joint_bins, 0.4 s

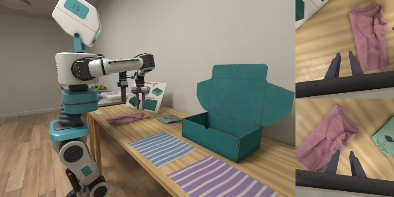R joints 98 20 -106 94 -83 76 33, 457 -61 104, 0 0 -100, 62 -78 0, 33. L joints 111 36 -117 113 -79 71 64, 407 147 132, 0 0 -100, -12 -99 0, 28. Torso joints 373. Base. Camera -98 -1043 405, 52 83 -20, 84 -54 0

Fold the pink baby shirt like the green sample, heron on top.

126 127 126 126 126 126 83 65 128 132 127 126 127 128 125 56 129 128 128 128
